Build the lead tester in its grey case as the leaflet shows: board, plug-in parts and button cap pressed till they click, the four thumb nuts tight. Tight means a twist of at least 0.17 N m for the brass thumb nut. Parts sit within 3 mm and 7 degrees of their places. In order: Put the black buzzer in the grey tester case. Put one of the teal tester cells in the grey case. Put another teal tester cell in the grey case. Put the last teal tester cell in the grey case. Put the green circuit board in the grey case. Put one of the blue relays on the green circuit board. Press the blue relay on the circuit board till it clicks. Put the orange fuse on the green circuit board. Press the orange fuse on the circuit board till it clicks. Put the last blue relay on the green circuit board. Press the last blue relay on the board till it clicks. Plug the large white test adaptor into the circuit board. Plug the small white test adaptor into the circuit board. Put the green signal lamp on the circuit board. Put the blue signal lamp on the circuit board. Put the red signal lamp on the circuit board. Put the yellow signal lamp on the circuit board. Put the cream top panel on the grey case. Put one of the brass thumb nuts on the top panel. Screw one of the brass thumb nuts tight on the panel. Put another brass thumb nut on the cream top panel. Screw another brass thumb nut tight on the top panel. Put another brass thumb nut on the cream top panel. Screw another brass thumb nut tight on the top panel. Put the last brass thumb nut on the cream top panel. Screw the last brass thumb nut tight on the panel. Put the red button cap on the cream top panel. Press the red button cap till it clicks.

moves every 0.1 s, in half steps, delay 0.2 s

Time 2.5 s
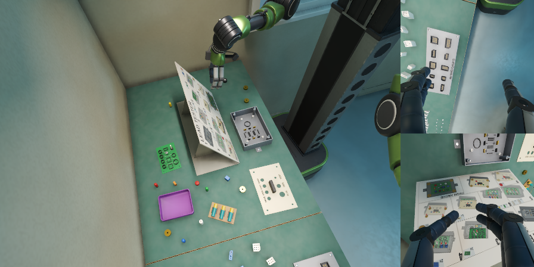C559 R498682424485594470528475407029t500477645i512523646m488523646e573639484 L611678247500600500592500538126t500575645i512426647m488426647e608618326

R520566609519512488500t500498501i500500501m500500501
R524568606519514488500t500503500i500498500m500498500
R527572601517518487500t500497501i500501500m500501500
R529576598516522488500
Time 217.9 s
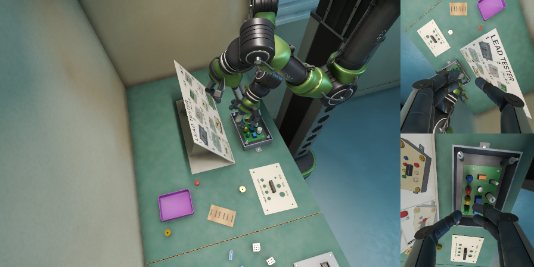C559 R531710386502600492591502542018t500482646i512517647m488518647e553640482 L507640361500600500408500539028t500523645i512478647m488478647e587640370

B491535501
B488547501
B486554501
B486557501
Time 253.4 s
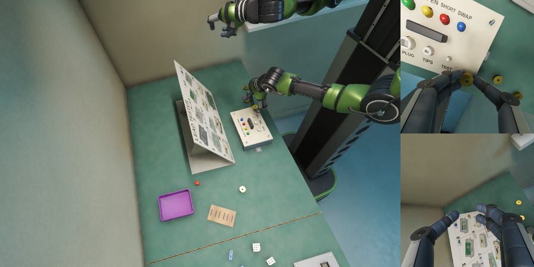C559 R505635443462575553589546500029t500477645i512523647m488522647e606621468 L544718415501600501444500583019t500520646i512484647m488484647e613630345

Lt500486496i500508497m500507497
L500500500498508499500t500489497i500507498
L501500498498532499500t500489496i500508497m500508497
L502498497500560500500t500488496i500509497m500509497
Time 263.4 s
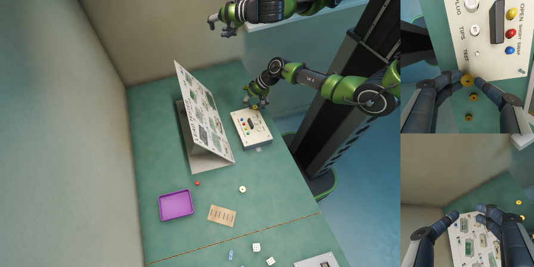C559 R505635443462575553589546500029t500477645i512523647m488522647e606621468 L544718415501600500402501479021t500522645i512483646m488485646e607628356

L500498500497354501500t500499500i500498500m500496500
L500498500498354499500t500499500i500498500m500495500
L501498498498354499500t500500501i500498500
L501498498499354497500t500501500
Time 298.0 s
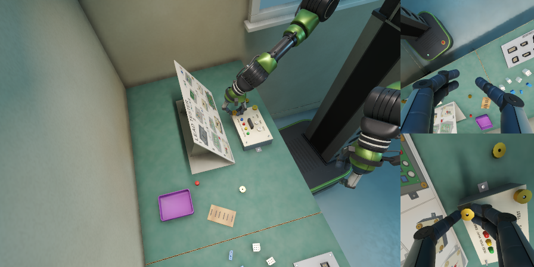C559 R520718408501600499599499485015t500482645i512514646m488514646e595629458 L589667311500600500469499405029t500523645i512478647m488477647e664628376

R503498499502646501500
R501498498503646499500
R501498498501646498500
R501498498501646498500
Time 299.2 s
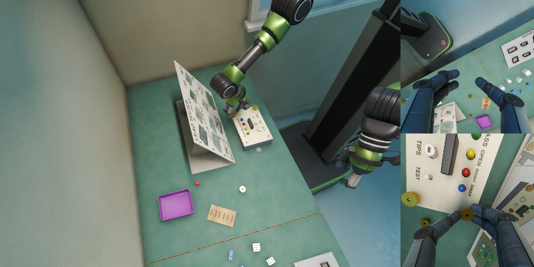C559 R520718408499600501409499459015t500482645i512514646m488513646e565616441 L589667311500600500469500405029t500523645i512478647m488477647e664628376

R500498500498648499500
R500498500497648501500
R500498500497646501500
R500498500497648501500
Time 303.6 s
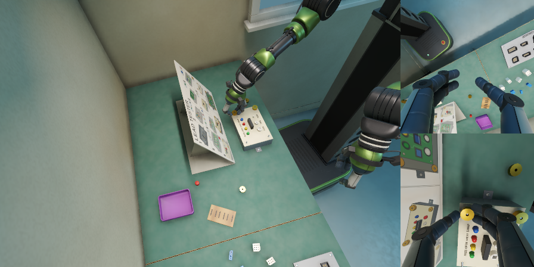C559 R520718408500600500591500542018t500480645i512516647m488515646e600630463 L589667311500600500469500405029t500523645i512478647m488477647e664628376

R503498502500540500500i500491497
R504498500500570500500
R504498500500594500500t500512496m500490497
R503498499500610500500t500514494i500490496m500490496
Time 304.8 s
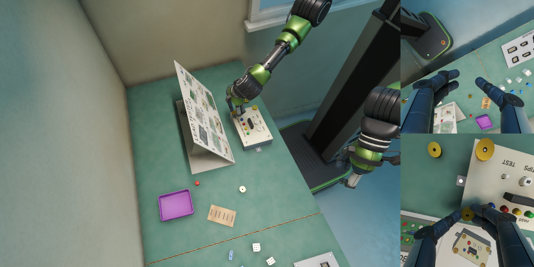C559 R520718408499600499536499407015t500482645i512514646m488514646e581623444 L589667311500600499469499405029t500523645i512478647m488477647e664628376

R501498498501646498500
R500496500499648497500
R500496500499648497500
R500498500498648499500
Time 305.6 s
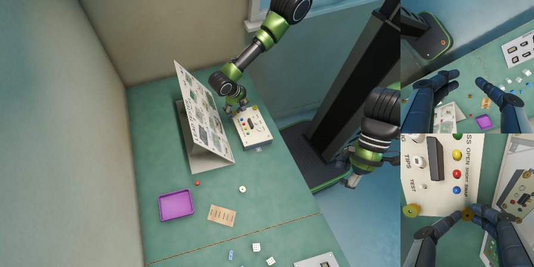C559 R520718408499600501402499479015t500482645i512514646m488514646e566617443 L589667311500600500469500405029t500523645i512478647m488477647e664628376

R500498500497648501500
R500498500497646501500
R499498502496648502500
R499498502496648502500
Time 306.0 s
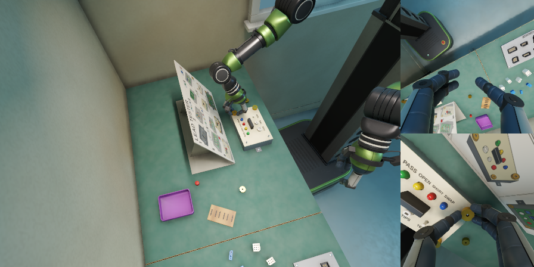C559 R520718408500600502421499561015t500482645i512514646m488514646e577624453 L589667311500600500469500405029t500523645i512478647m488477647e664628376

R501498503496648502500
R501498503497644501500
R502498501496624502500
R502498501498594503500t500513495i500493497m500491497
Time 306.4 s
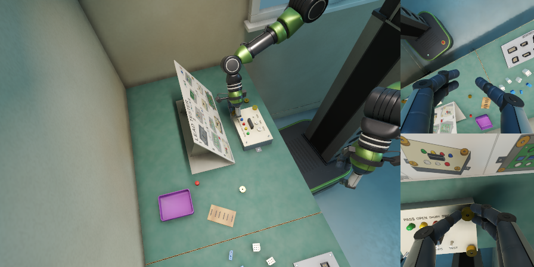C559 R520718408501600501496499600015t500482645i512514646m488514646e591628460 L589667311500600500469500405029t500523645i512478647m488477647e664628376

R502498501498536503500t500504499i500497499m500497499
R502498501499476502500t500499500i500501500m500501500
R501498503500418500500t500498500i500502500m500502500
R501498503500382500500t500497500i500503500m500503500
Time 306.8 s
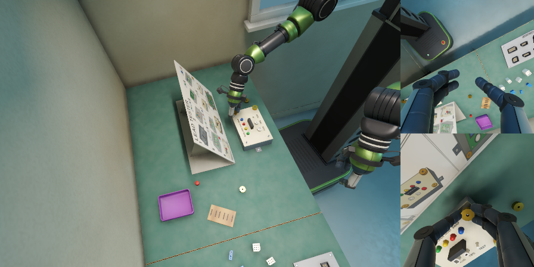C559 R520718408500600500541500591016t500481645i512515646m488515646e596629462 L589667311500600500469500405029t500523645i512478647m488477647e664628376

R500498500500362500500i500503500m500503500
R501498498498356499500t500498500m500503500
R501498498499354497500
R500498500499354497500
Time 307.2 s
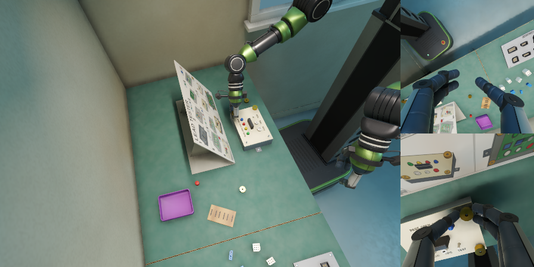C559 R519718408499600501475499597023t500478645i512518646m488518646e585627458 L589667311500600500469500405029t500523645i512478647m488477647e664628376

R502498501501354498500
R502498501501354498500
R504498500501354498500
R504498500502354497500t500500499
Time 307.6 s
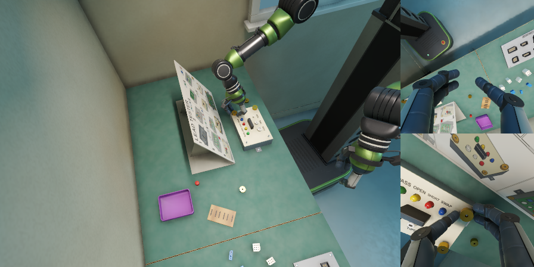C559 R519718408499600500410499543025t500477645i512519646m488519646e571621449 L589667311500600500469500405029t500523645i512478647m488477647e664628376

R504498500503354499500
R502496501503354499500
R502496501502356501500t500500501i500502500m500502500
R502496501502356501500i500502500
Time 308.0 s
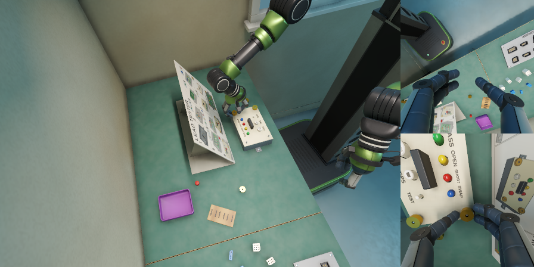C559 R519719408500600499409499459024t500477644i512519646m488519646e565615440 L589667311500600500469500405029t500523645i512478647m488477647e664628376

R504498500502354501500
R503498499502354501500m500501500
R502500501502354501500i500501500m500501500
R502500501501354503500
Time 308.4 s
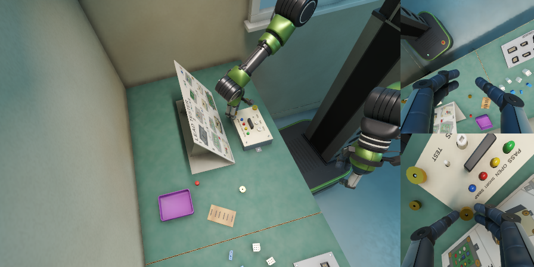C559 R520718408501600499471499404027t500477645i512521647m488521646e573619439 L589667311500600500469500405029t500523645i512478647m488477647e664628376

R502498501501354503500
R502498501499354502500
R502498501499354502500
R502498501498356503500
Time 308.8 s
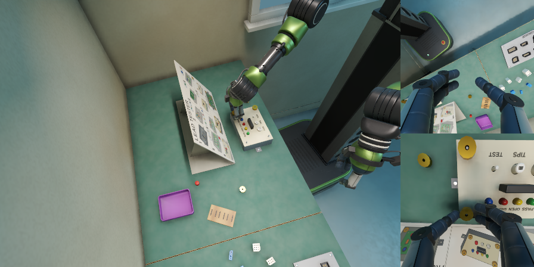C559 R520718408501600500554499416027t500477645i512522647m488522646e586626448 L589667311500600500469500405029t500523645i512478647m488477647e664628376

R502498501496364502500
R500498500496374502500
R500498500496386502500t500505500i500495500m500492500
R500498500496400502500m500490500
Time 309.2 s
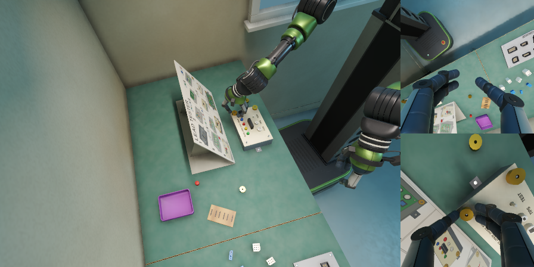C559 R520718408502600501599498484027t500477645i512522647m488522646e596629459 L589667311500600500469500405029t500523645i512478647m488477647e664628376

R499498502496426502500t500500501i500495500m500496500
R500498500496458502500t500499500i500495500m500496500
Ri500495500m500501500
R500498500t500505498i500499499m500498499
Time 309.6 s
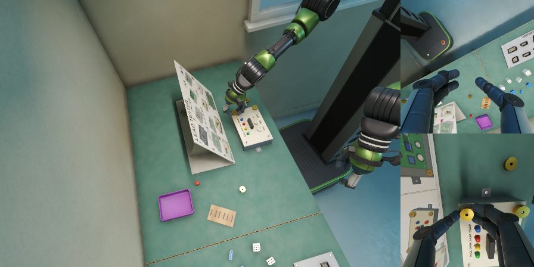C559 R520718408501600501592499539020t500479646i512517647m488515647e600629462 L589667311500600500469500405029t500523645i512478647m488477647e664628376

Rt500511497i500495498m500494498
Rt500516494i500491496m500489496
R502498501500514500500t500512496m500491497
R503498502500540500500m500490496
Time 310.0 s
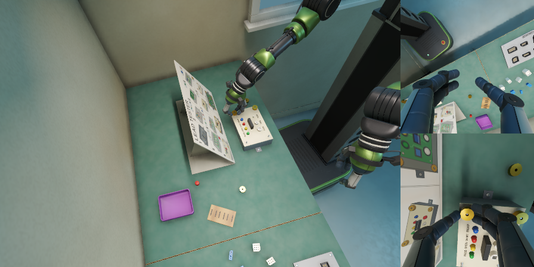C559 R520718408500600500591500542016t500482645i512515646m488515646e600629463 L589667311500600500469500405029t500523645i512478647m488477647e664628376

R503498502500570500500
R502498501500594500500t500511496i500491497
R502498501500610500500t500514495i500490496m500489496
R502498501502624501500t500516494i500489496m500488496
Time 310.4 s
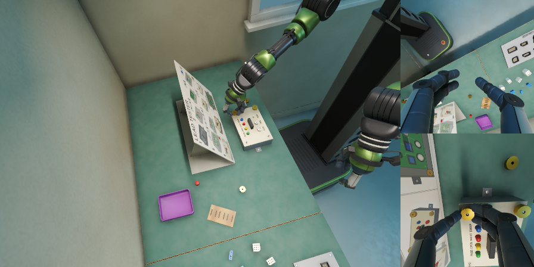C559 R520718408501600500598499518015t500482645i512515646m488514646e598629461 L589667311500600500469500405029t500523645i512478647m488477647e664628376

R502498501502636501500t500516493
R502498501502644501500
R502498501502646501500m500488495
R503498499503646499500
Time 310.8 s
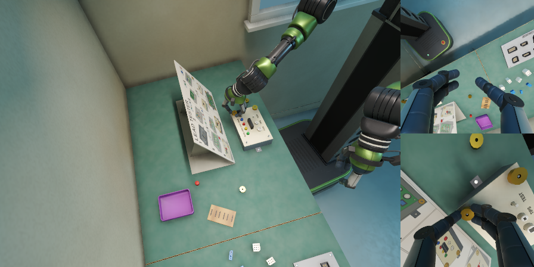C559 R519718408501600499585499447014t500482645i512514646m488513646e590627452 L589667311500600500469499405029t500523645i512478647m488477647e664628376

R503498499503646499500
R503496499501646498500
R502496501501646498500
R503496499499646497500
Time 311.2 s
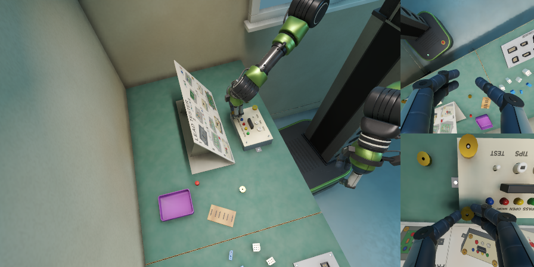C559 R519719408499600499515499401014t500482645i512514646m488513646e577621441 L589667311500600500469499405029t500523645i512478647m488477647e664628376

R503496499499646497500
R503496499499648497500
R501498498499648497500
R501498498498648499500
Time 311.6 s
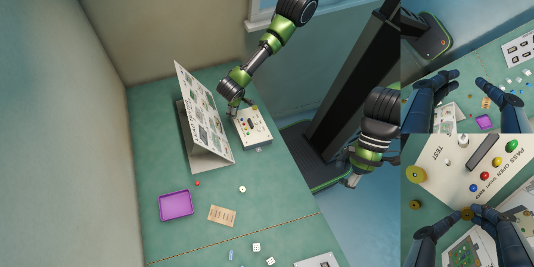C559 R519719408499600500434499424014t500482645i512514646m488513646e566615439 L589667311500600500469500405029t500523645i512478647m488477647e664628376

R501498498498646499500
R501498498496646500500
R500498500496646500500
R500498500497646501500
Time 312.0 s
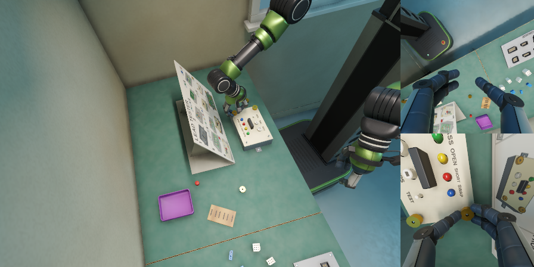C559 R520719408499600502400499502014t500482644i512514646m488513646e567618446 L589667311500600500469500405029t500523645i512478647m488477647e664628376

R500498500497646501500
R500498500497646501500
R500498500497646501500
R500498500499646502500t500513495i500491496m500490496
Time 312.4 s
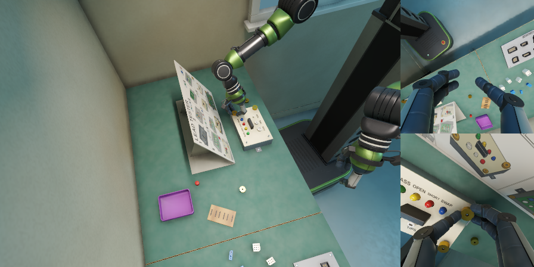C559 R520719408500600501437499577014t500482644i512514646m488513646e580625455 L589667311500600500469500405029t500523645i512478647m488477647e664628376

R500498500499642502500t500515494i500490496m500488495
R500498500498624503500t500516494i500489496
R500498500498594503500t500512496i500492497m500491497
R500496500498534503500t500504499i500497499m500497499
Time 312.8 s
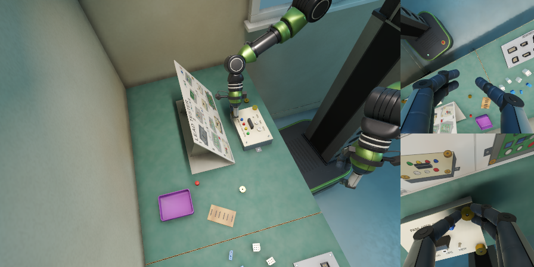C559 R520719408501600501517498599015t500482644i512514646m488513646e594629461 L589667311500600500469500405029t500523645i512478647m488477647e664628376

R500498500499474502500t500499500i500501500m500501500
R501498503500416500500t500498500i500502500m500502500
R501498503500380500500t500497500i500503500m500503500
R502498501498360499500t500497500
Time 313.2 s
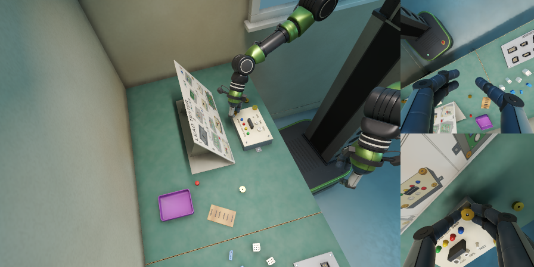C559 R520718408500600501533499594018t500480645i512516646m488515646e595629461 L589667311500600500469500405029t500523645i512478647m488477647e664628376

R503498499498354499500
R503498499499354497500
R503498499499354497500
R504498500500352496500i500501500m500501500
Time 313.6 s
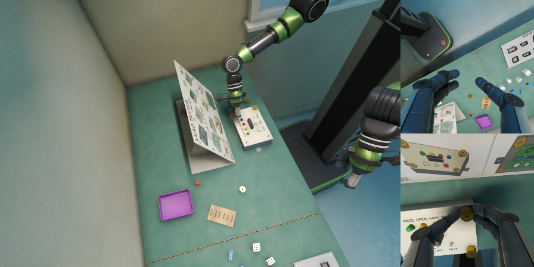C559 R519718408499600501455499589023t500477645i512518646m488517646e581626456 L589667311500600500469500405029t500523645i512478647m488477647e664628376

R504498500502352497500
R506498501502352497500
R506498501502354497500
R506498501504354498500
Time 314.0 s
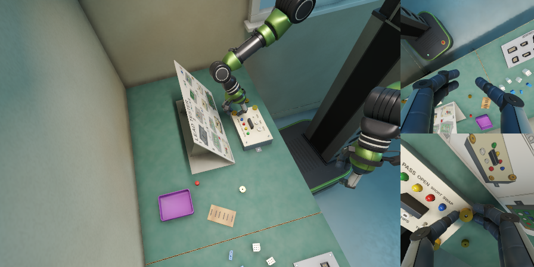C559 R519718408499600500403499523024t500477645i512519646m488518647e568619446 L589667311500600500469500405029t500523645i512478647m488477647e664628376

R503498502503354499500
R503498502503354499500
R503498502501356498500
R504498500502356501500t500501499
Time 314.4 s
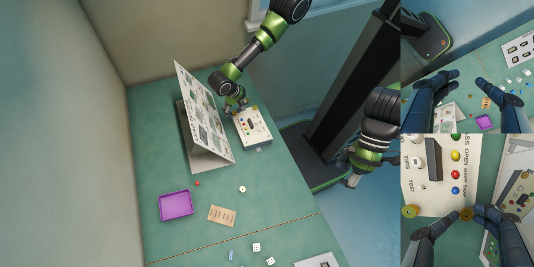C559 R519718408499600499420499441025t500477645i512519646m488518647e565615438 L589667311500600500469500405029t500523645i512478647m488477647e664628376

R504498500502354501500
R503498502502354501500t500502500i500502500m500502500
R503498502502354501500
R502498501499356502500
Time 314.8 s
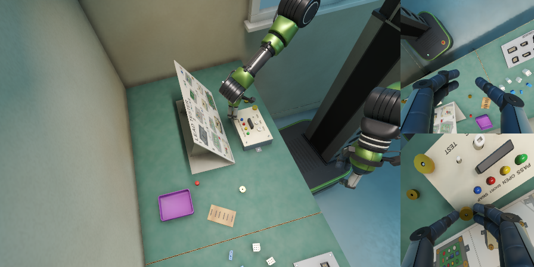C559 R519718408500600499493499400024t500477644i512519646m488518646e576621441 L589667311500600500469500405029t500523645i512478647m488477647e664628376

R502500501499354502500
R502498501499354502500
R503500502499356502500
R503498502498364503500
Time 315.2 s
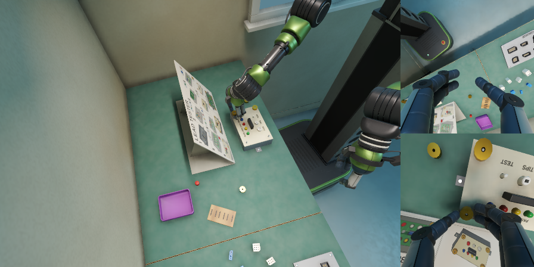C559 R519718408501600500571499430025t500478645i512521646m488520647e589627451 L589667311500600500469500405029t500523645i512478647m488477647e664628376

R502498501496374502500
R500498500496388502500t500499501i500495500m500495500
R500498500496402502500
R499498502496428502500i500495500m500495500
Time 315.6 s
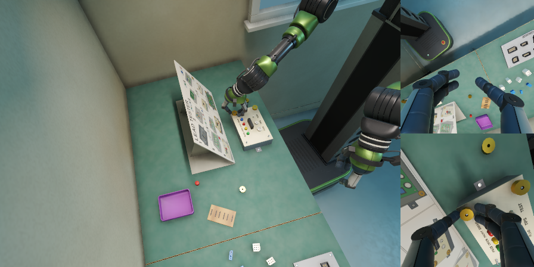C559 R520718408501600501600499503025t500478645i512521646m488520647e598629460 L589667311500600500469500405029t500523645i512478647m488477647e664628376

R499498502496458502500i500495500m500495500
Rt500501500i500499500m500499500
Rt500506498i500497499m500497499
R500498500500500500500t500512496i500493497m500493497
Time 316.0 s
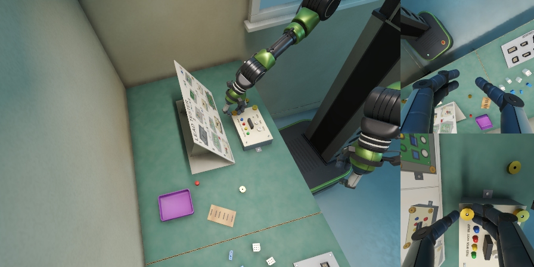C559 R520718408500600500591500542021t500477646i512516647m488515647e600630463 L589667311500600500469500405029t500523645i512478647m488477647e664628376

Rt500516493i500488495m500489495
Rt500515494i500488495m500488495
Ri500487495m500487495
hold
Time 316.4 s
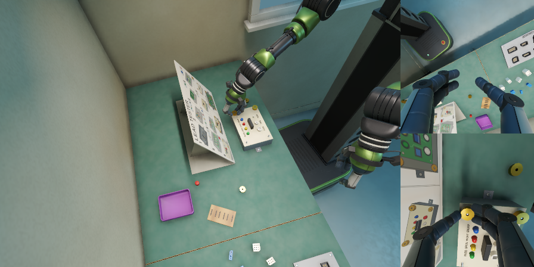C559 R519718408500600500591500542015t500482644i512515646m488514646e600629463 L589667311500600500469500405029t500523645i512478647m488477647e664628376

hold
R501496503m500488496
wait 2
R503496502500526500500t500515495i500486495m500487495
R503496502500554500500t500516494i500486494m500487494
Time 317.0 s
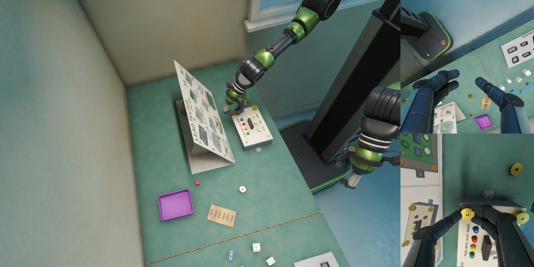C559 R520718408500600500591500542015t500482644i512515646m488513646e600629463 L589667311500600500469500405029t500523645i512478647m488477647e664628376

R502496501500584500500
R502496501500602500500
R502496501502618501500t500517493i500487495
R502496501502632501500
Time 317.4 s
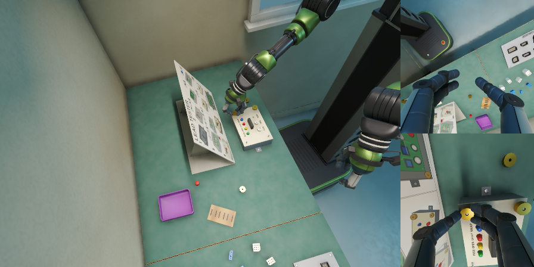C559 R520718408501600500599499511014t500481645i512514646m488512646e598629460 L589667311500600500469500405029t500523645i512478647m488477647e664628376

R501496503502640501500
R502496501502642501500
R502496501502642501500
R502496501503642499500
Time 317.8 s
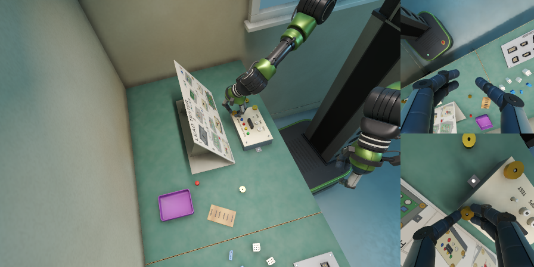C559 R519718408500600499579499438014t500482644i512514646m488512646e589627451 L589667311500600500469500405029t500523645i512478647m488477647e664628376

R502496501501642498500
R502496501501642498500
R502496501501642498500
R502496501501642498500
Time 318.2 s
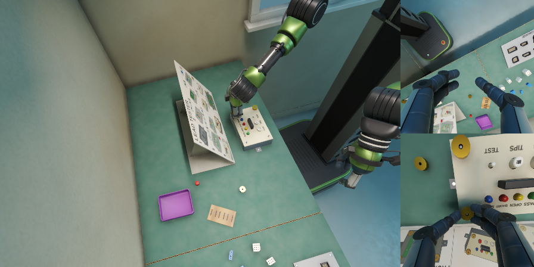C559 R519718408499600499506500400014t500482644i512514646m488512646e576620440 L589667311500600500469500405029t500523645i512478647m488477647e664628376

R502496501498642499500
R503496499498642499500
R503496499498642499500
R503496499498642499500
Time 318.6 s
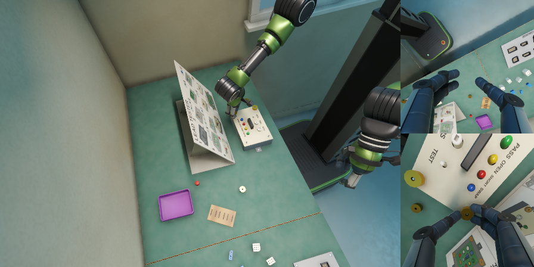C559 R519719408499600500429500429014t500482644i512514646m488512646e566615439 L589667311500600500469500405029t500523645i512478647m488477647e664628376

R502496501498642499500
R500496500498642499500
R500496500498642499500
R501496498500642500500
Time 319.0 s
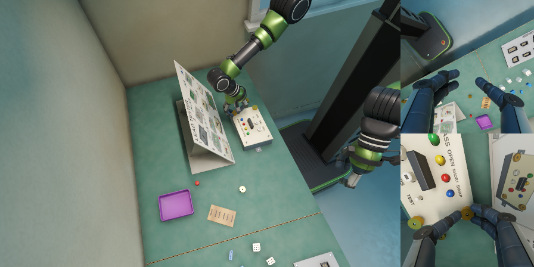C559 R520718408500600500400500506014t500482644i512514646m488512646e568619447 L589667311500600500469500405029t500523645i512478647m488477647e664628376

R500496500499642502500
R500496500499640502500
R500496500497628501500
R500496500497608501500
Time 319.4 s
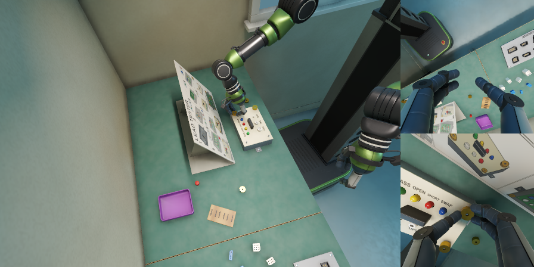C559 R520718408500600501438499579014t500481644i512514646m488512646e581625456 L589667311500600500469500405029t500523645i512478647m488477647e664628376

R502496501497574501500
R503496502499540502500i500489495m500484494
hold
hold
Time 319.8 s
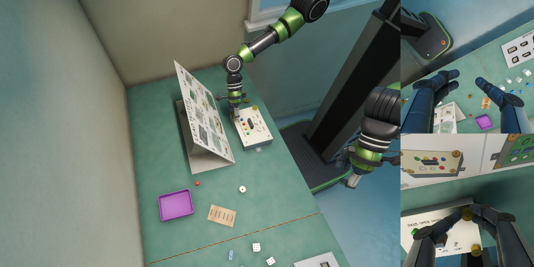C559 R519718408501600500493500600014t500482644i512513646m488515646e590628460 L589667311500600500469500405029t500523645i512478647m488477647e664628376

hold
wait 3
R506498501
hold
hold
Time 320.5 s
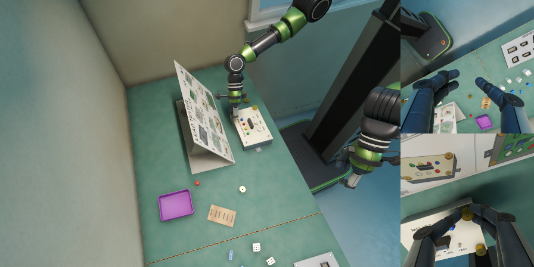C559 R519718408500600500496500600014t500482644i512513646m488514647e590628460 L589667311500600500469500405029t500523645i512478647m488477647e664628376

R505496503500528500500
R505496503500550500500
R506496501500548500500
hold
hold
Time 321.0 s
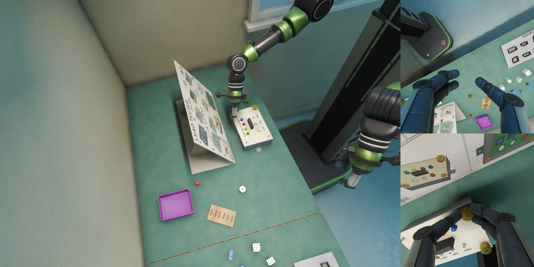C559 R519718408500600500516500599014t500482644i512513646m488514647e594629461 L589667311500600500469500405029t500523645i512478647m488477647e664628376

R503498502500504500500
hold
hold
Rt500512496i500491497m500488495
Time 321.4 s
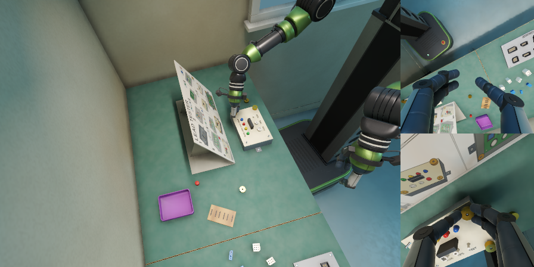C559 R520718408500600500520500598014t500482644i512513646m488514646e594629461 L589667311500600500469500405029t500523645i512478647m488477647e664628376

Rt500504499i500497499m500496499
Rt500499500i500501500m500501500
Rt500498500i500502500m500502500
Rt500497500i500503500m500503500
Rt500497500i500503500m500504500
Ri500503500
